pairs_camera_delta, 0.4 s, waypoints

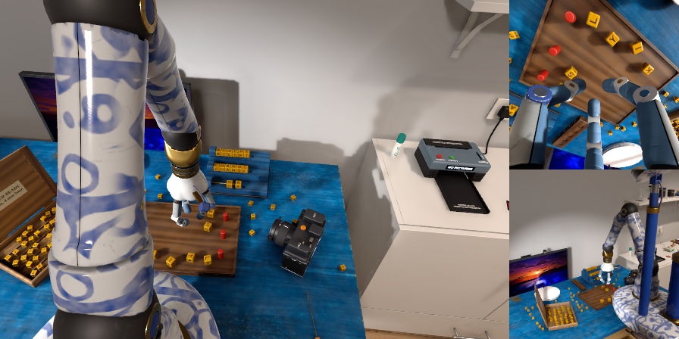R -159 113 781, -6 75 66, -100 -2 -7, 25, tips 0 -21 146, 18 11 147, -18 10 146. Base. Camera 731, 3 -73 -68

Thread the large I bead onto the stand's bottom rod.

position x=-40 y=+76 z=-18 rotation rx=+0.2 ry=-30.5 rz=-24.2 grip=-1 thumb thumb_x=+0 thumb_y=+0 thumb_z=+0 index index_x=+0 index_y=+0 index_z=+0 middle middle_x=+0 middle_y=-1 middle_z=+0 | base forward=+0 left=+0 turn_left=+0.0
